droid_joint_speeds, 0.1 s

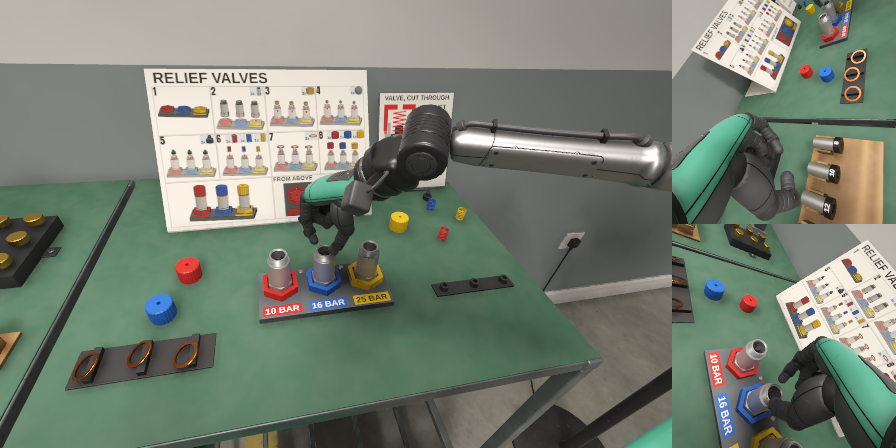R joints 114 69 -106 122 79 -49 24, 489 -167 102, 3 2 -100, 82 57 4, 10, tips 15 29 124, 16 65 125, 6 44 70, -10 40 62, -22 40 56. L joints 116 75 -101 86 122 -71 -51, 521 361 152, 0 0 -100, -51 86 0, 13, tips 17 -27 107, 17 -67 108, 6 -43 74, -10 -41 66, -22 -40 59. Torso joints 221. Base. Head -22 31. Camera 151 -33 432, 71 -32 -63, -37 -93 6

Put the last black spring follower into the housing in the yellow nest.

[0.00, 0.00, 0.00, 0.00, 0.00, 0.00, 0.00, 0.90, 0.000, 0.000, 0.000, 0.000, 0.000, 0.000, 0.001, -0.001, 0.019, 0.001, -0.001, 0.018, -0.003, -0.002, 0.022, 0.00, 0.00, 0.00, 0.00, 0.00, 0.00, 0.00, 0.86, 0.000, 0.000, 0.000, 0.000, 0.000, 0.000, 0.000, 0.000, 0.000, 0.000, 0.000, 0.000, 0.000, 0.000, 0.000, 0.000, 0.000, 0.000, 0.00, 0.00, 0.00]
